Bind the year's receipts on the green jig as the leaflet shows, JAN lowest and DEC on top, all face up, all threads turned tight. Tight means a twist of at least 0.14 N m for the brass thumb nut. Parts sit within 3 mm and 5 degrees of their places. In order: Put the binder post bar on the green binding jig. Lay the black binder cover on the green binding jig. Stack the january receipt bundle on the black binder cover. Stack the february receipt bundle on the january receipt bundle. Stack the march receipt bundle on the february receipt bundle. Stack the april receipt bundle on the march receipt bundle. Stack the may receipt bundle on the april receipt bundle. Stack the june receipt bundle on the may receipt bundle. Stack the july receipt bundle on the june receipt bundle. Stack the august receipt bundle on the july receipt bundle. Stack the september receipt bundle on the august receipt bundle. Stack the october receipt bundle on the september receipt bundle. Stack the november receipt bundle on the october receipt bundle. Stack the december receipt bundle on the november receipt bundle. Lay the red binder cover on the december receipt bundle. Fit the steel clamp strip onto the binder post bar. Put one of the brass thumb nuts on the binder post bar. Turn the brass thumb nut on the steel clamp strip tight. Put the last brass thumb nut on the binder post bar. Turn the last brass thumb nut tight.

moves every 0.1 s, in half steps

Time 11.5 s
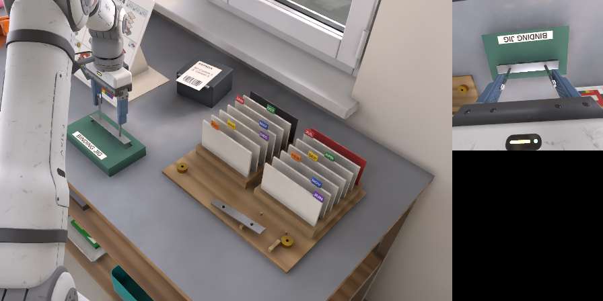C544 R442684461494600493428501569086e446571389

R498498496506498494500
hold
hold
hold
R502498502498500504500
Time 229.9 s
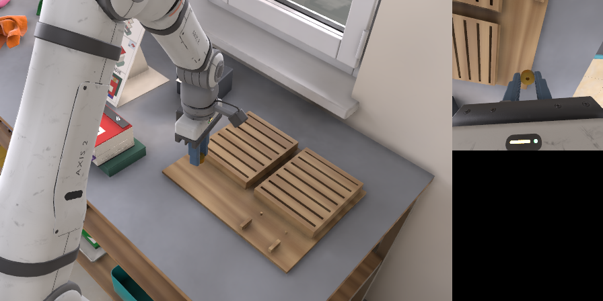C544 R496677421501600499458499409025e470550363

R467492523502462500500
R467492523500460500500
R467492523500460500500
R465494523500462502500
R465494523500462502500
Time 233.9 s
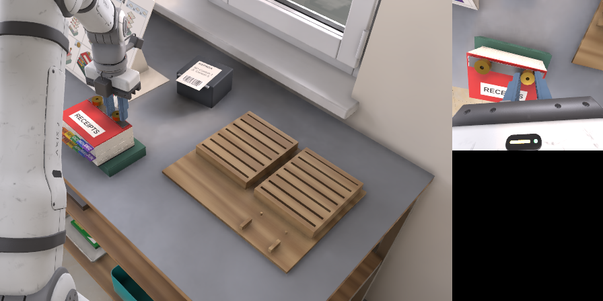C544 R449679454500600499587500450025e448562382

R500502500500602500500
R500502500500608500500
R500502500500608500500
R500502500500608500500
R500502500500610500500
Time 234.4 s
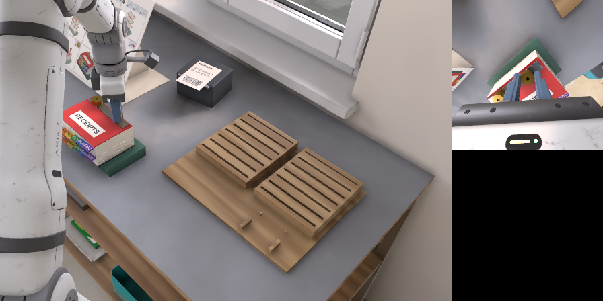C544 R449679454500600500507500400025e448562382

R500502500500610500500
R500502500500608500500
R500502500500608500500
R500502500500608500500
R500502500500610500500
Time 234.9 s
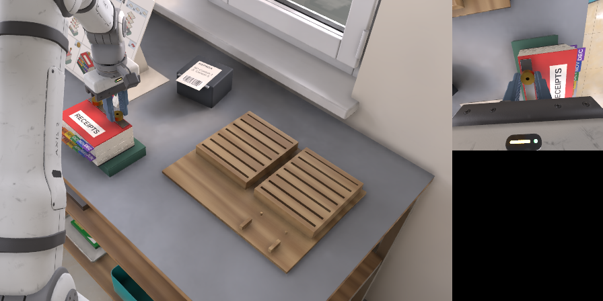C544 R449679454500600500421500439025e448562382

R500502500500610500500
R500502500500608500500
R500502500500608502500
R500502500500610502500
R500502500500610500500
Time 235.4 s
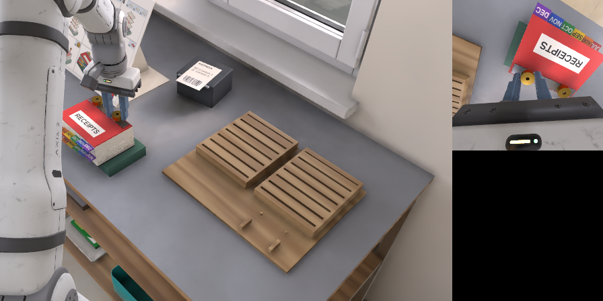C544 R449679454500600499406500533025e448562382

R500502500500608500500
R500502500500608500500
R500502500500610500500
R500502500500610500500
R500502500500608500500
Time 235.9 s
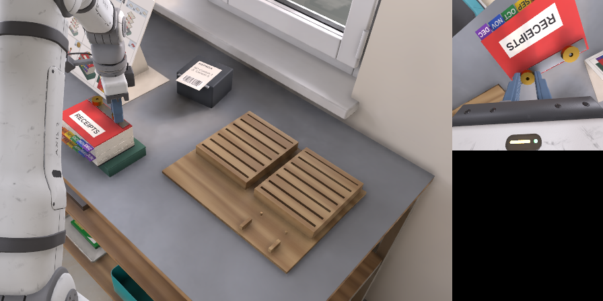C544 R449679454500600499476501597025e448562382

R500502500500608500500
R500502500500608500500
R500502500502610500500
R500502500502610500500
R500502500500608500500
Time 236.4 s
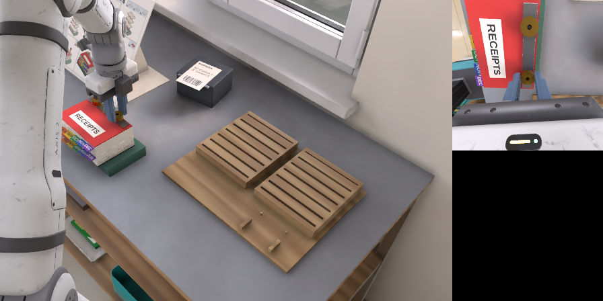C544 R449680454500600499568500573025e448562382

R500502500500608502500
R500502500500602500510
R500502500500568500508
hold
R500500498500476500500
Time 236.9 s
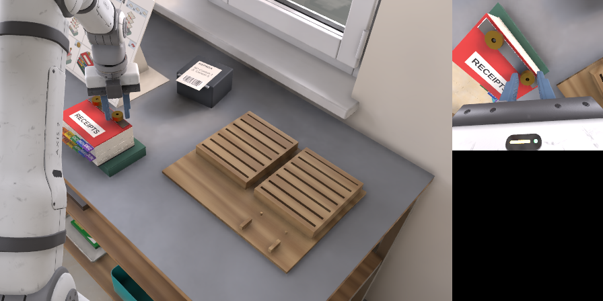C544 R449680454500600499597500524033e448562382

R500498498500434500500
R500498500500406500500
R500500500500394500500
R500500500500390500500
R500500500500388500500
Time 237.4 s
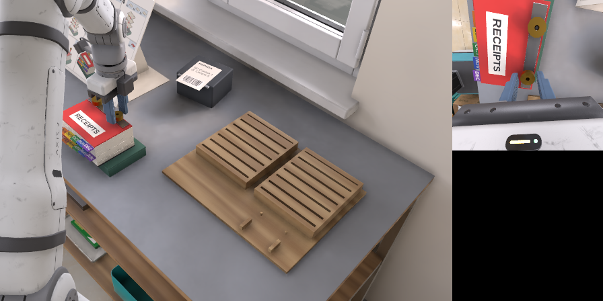C544 R449680454500600499541501591033e448562382

R500498500500386500500
R500498500500386500500
R500500500500388500500
R500500500500388500500
R500500500500388500500
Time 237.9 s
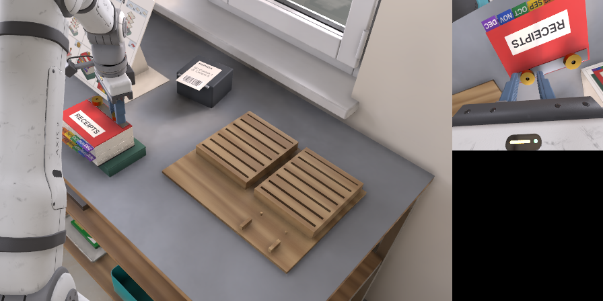C544 R449680454500600499451501587033e448562382

R500498498500388500500
R500498498500388500500
R500500500500386500500
R500500500500386500500
R500500500500388500500
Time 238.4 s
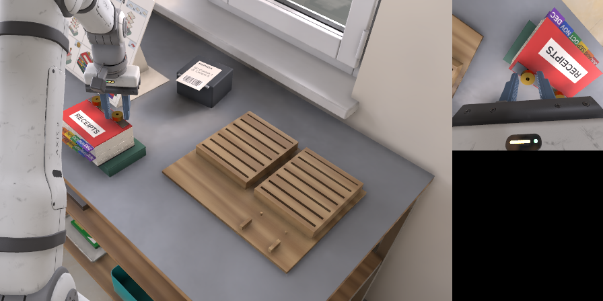C544 R449680454500600499400500491033e448562382

R500498500500388500500
R500500500500388500500
R500500500500388500500
R500500500502388500500
R500498500502386500500
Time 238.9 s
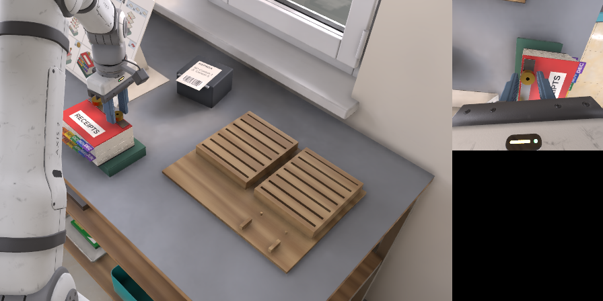C544 R449680454499600500456499410033e448562382

R500498500500386498500
R500500500500388498500
R498500500500388500500
R500500498500388500500
R500498500500388500500
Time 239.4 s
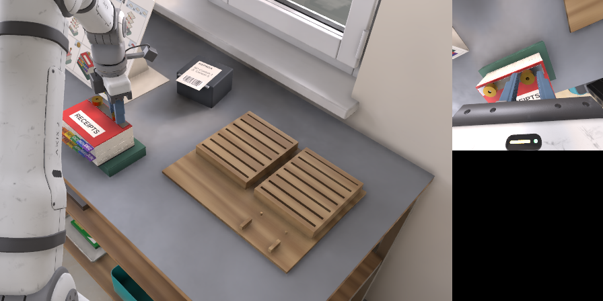C544 R449680454500600499555499417033e448562382

R500500500500388500500
R500500500500392500490
R500500498500416500500
R500498500500446500500
R500498500500474500500
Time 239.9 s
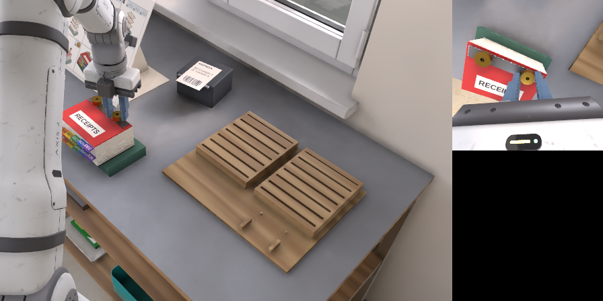C544 R449680454500600499597500476026e448562382

hold
R500498500502498500496
hold
R500498500500500500500
hold
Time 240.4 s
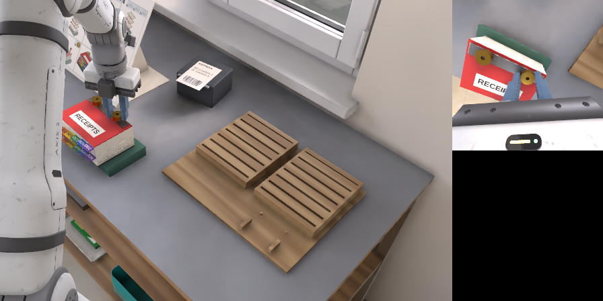C544 R449680454500600499598500478025e448562382

hold
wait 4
R500496500500534500500
R500498500500568500500
R500498500500590500500
R500498500500600500500
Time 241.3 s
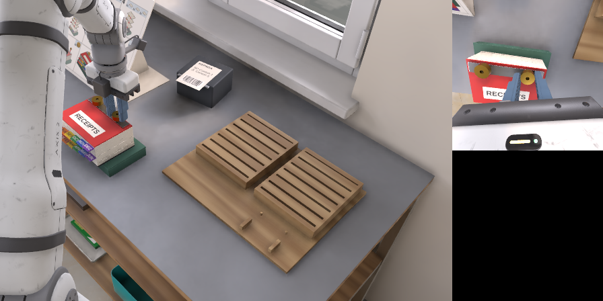C544 R449680454500600499580500441025e448562382

R500498500500606500500
R500498500500608500500
R500498500500608500500
R500498500500606500500
R500498500500606500500
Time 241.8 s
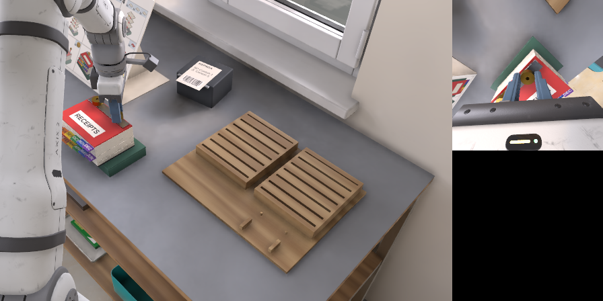C544 R449680454500600499495499400025e448562382

R500498498500608500500
R500498498502608500500
R500498500500606500500
R500498500500606502500
R500498500500608502500
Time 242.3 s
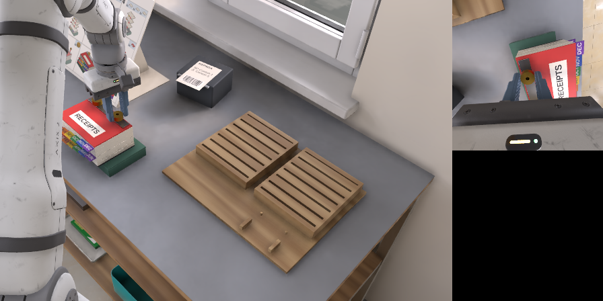C544 R449680454500600499414499448025e448562382

R500498498500608500500
R500498498500606500500
R500498498500606500500
R500498500500608500500
R500498500500608502500
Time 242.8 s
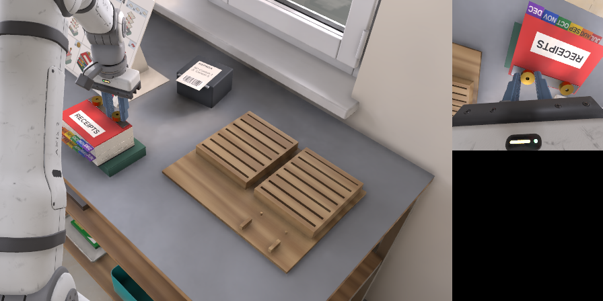C544 R449680454500600500410500543025e448562382

R500498500500608502500
R500498500500608500500
R500498500500606500500
R500498500500606500500
R500498500500608500500
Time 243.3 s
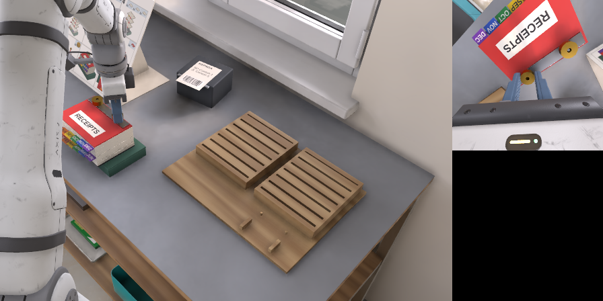C544 R449680454500600499486501599025e448562382

R500498500500608500500
R500498500500606500500
R500498500500606500500
R500498500502608500500
R500498500502608500500
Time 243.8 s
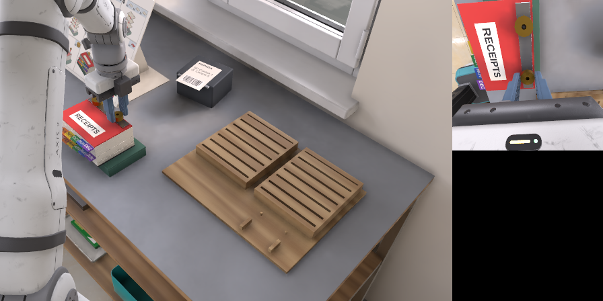C544 R449680454500600499575501566025e448562382

R500498500500600500510
R500498500500568500507
hold
R500498500500476500500
R500500498500432500500
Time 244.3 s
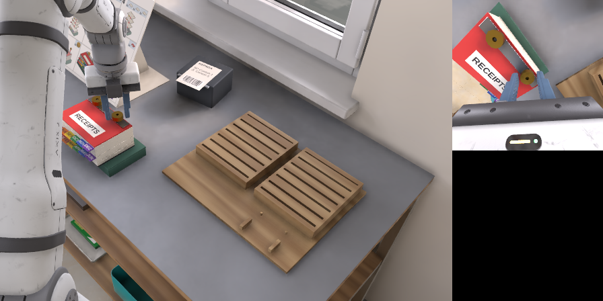C544 R449679454500600499596500529032e448562382

R500500498500406500500
R500500500500394500500
R500500500500388500500
R500500500500386500500
R500498500500388500500
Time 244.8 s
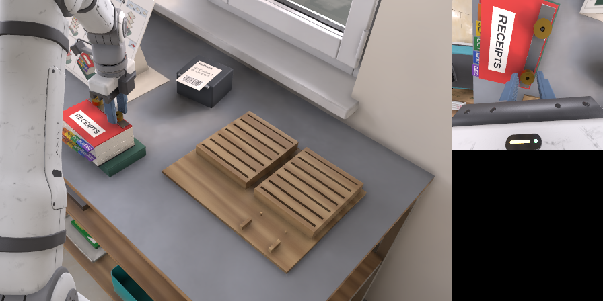C544 R449680454500600499531501595032e448562382

R500500500500388500500
R500500500500388500500
R500500498500388500500
R500498500500388500500
R500500500500386500500
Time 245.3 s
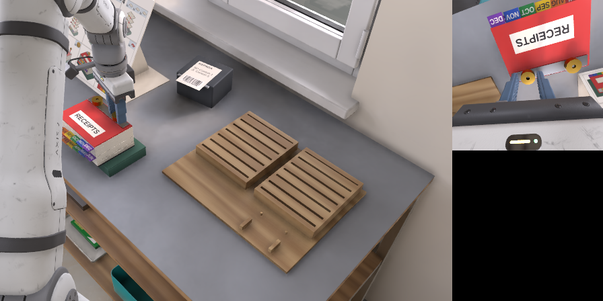C544 R449679454500600499434500575032e448562382

R500500500500386500500
R500500498500388500500
R500498500500388500500
R500498500500388500500
R500500500500388500500
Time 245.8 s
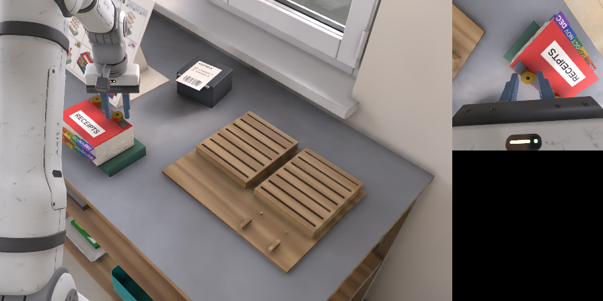C544 R449679454499600499402499481032e448562382

R500500500502388500500
R500500500502386500500
R500500498500386498500
R500500500500388498500
R500500500500388500500
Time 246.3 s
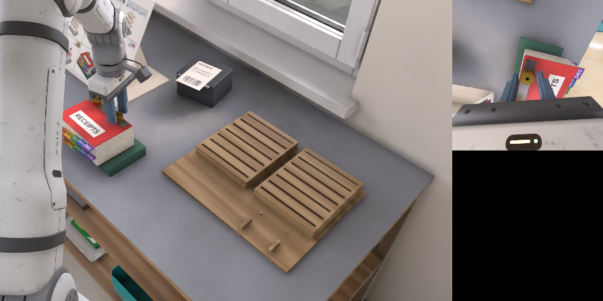C544 R449680454500600499466499406032e448562382

R500498500500388500500
R500498500500388500500
R498498500500386500500
R500500500500386500500
R500500500500388500500
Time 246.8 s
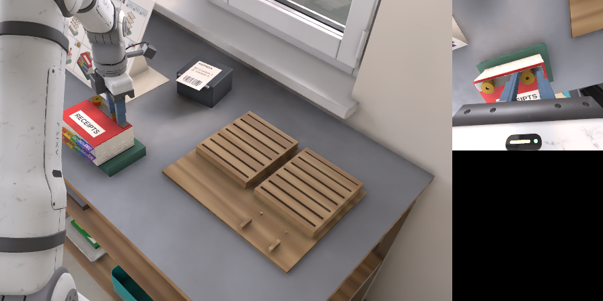C544 R449679454500600499564499423032e448562382

R500500500502394500490
R500500500502418500500
R500500498500446500500
R500500500500472500500
hold
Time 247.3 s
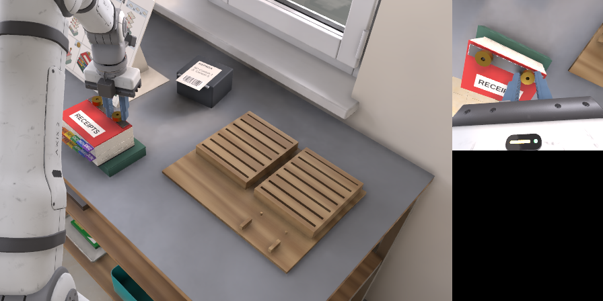C544 R449679454500600500597500478026e448562382

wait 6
R500502500
hold
hold
R500502500500532500500
R500502500500568500500
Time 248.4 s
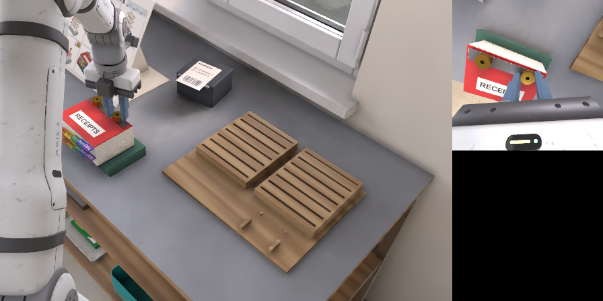C544 R449679454500600500593500463025e448562382

R500502500500590500500
R500502500500602500500
R500502500500608500500
R500502500500608500500
R500502500500608502500
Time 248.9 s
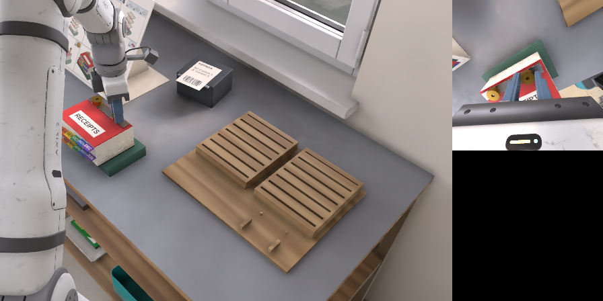C544 R449679454500600500526500403025e448562382

R500502500500608502500
R500502500500608500500
R500502500500608500500
R500502500500610500500
R500502500500610500500
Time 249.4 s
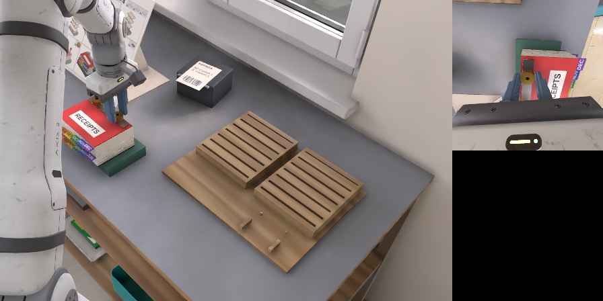C544 R449680454500600500433500426025e448562382

R500502500500608500500
R500502500500608500500
R500502500500608502500
R500502500500608502500
R500502500500608500500
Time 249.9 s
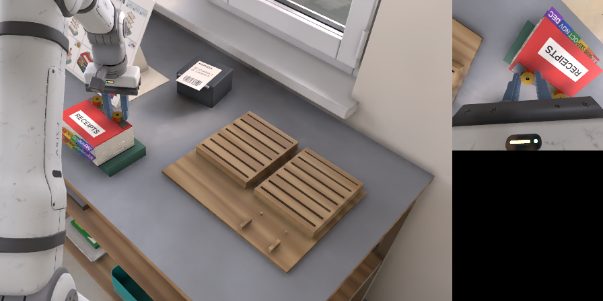C544 R449680454500600500401500515025e448562382

R500502500500608500500
R500502500500608500500
R500502500500608500500
R500502500500606500500
R500502500500606502500
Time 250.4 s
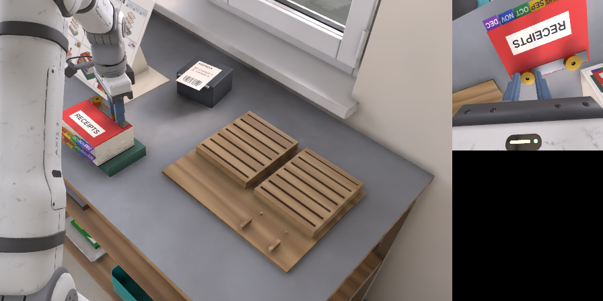C544 R449680454500600499458501591025e448562382

R500502500500608502500
R500502500500608500500
R500502500500608500500
R500502500500606500500
R500502500500606500500
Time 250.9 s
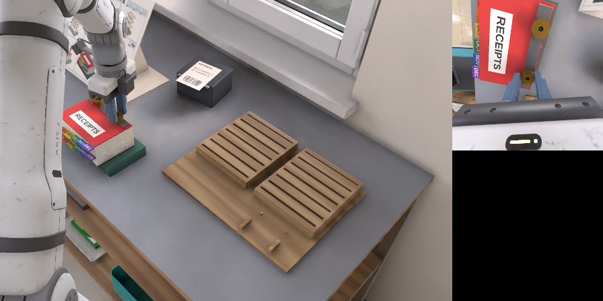C544 R449680454500600499552501585025e448562382

R500502500500608500500
R500502500500608500500
R500502500500600500510
R500502500500568500507
R500502500500526500500
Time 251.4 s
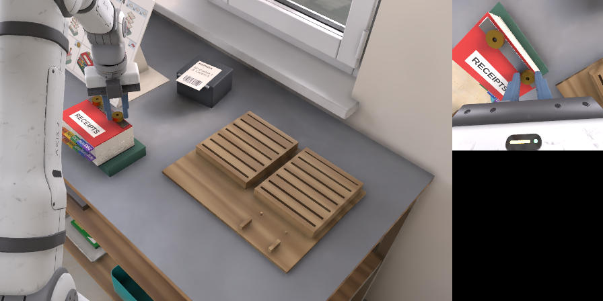C544 R449680454500600499597500522031e448562382

R500502500500474500500
R500500500500434500500
R500498498500408500500
R500498498500394500500
R500500500500388500500
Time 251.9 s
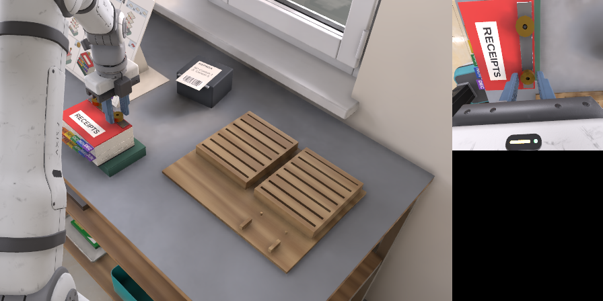C544 R449680453500600499559501581032e448562382

R500500500500386500500
R500500500500386500500
R500498500500388500500
R500500500500388500500
R500500500500388500500
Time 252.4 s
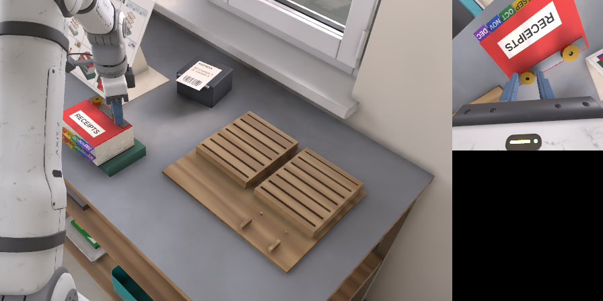C544 R449680454500600499460500592032e448562382

R500500500500388500500
R500498500500388500500
R500500500500386500500
R500500500500386500500
R500500500500388500500
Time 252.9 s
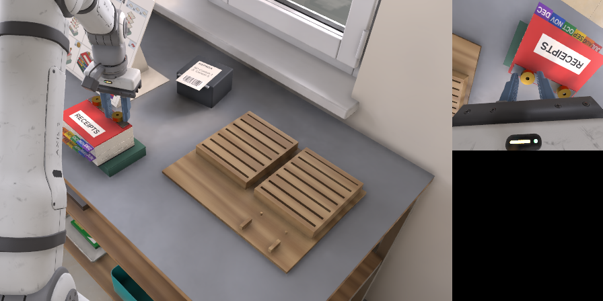C544 R449680454500600499401500512032e448563382

R500498500500388500500
R500500498500388498500
R500500498500388498500
R500500500500388500500
R500498500500386500500
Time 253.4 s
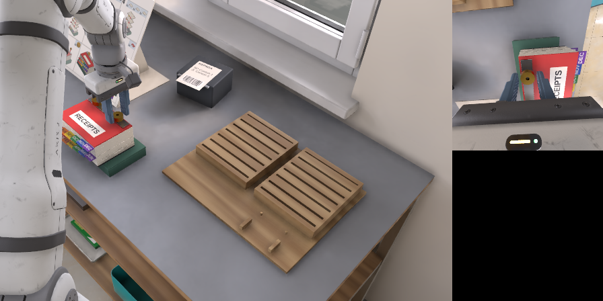C544 R449680454500600499439499421032e448563382

R500500500500386500500
R500500500500388500500
R500500500500388500500
R500498500500388500500
R500498500500388500500
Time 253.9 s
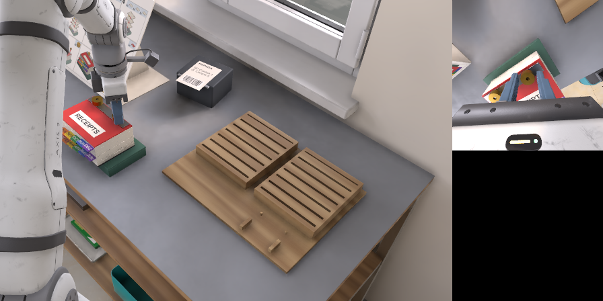C544 R449680454500600499537499407032e448563382

R500500500500388500500
R500500500500386500500
R500500500500392500490
R500498500502418500500
R500500498502446500500
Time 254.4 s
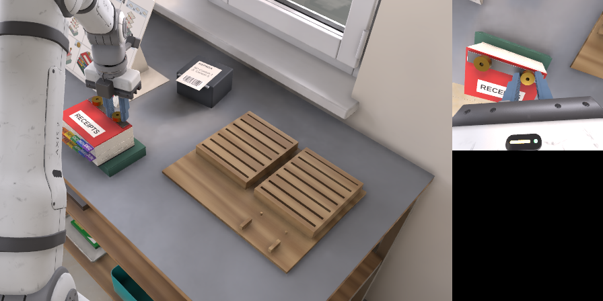C544 R449680454500600500596500471026e448562382

R500500498500472500500
hold
R500500500500500500496
hold
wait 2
R500500498500532500500
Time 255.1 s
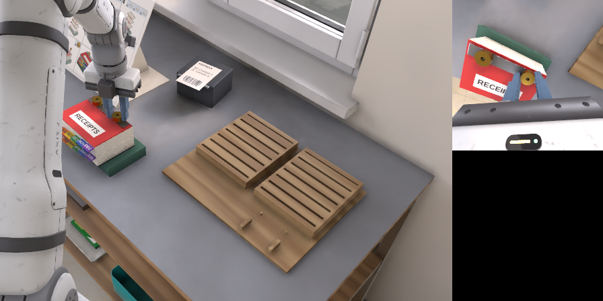C544 R449680454500600500598500478025e448562382

R500500498500568500500
R500500498500590500500
R500500500500600502500
R500500500500606502500
R500500500500608502500
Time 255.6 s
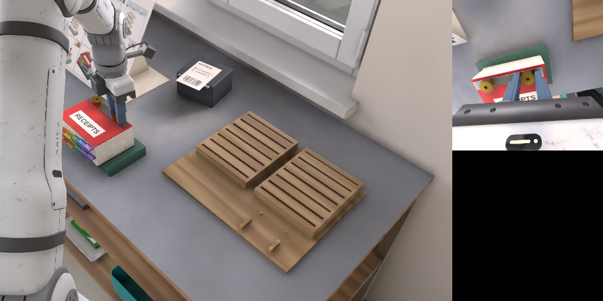C544 R449680454500600500552500415025e448562382

R498500500500608500500
R498500500500606500500
R498500500500606500500
R500500500500608502500
R500500500500608502500
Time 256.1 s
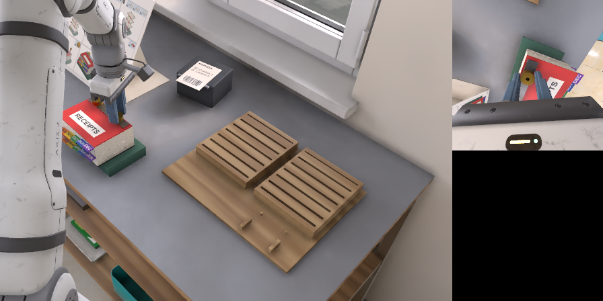C544 R449680454500600500458500409025e448562382

R500500500500608500500
R500500500500606500500
R500500502500606500500
R500500502500608500500
R500500502500608500500
